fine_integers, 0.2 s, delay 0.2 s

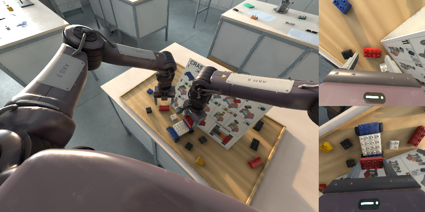R 470 -10 100, 0 -1 -100, 67 74 -1, 63. L 547 161 73, 0 -1 -100, 36 -93 1, 80. Base. Head 21 55. Camera 126 28 685, 53 20 -83, 36 -93 0
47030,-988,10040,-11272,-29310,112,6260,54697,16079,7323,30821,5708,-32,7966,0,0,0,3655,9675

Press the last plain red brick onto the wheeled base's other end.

47545,-456,8882,-10582,-29646,12,5071,54629,15983,7360,30832,5738,-10,7966,-8,-6,-1,3637,9674
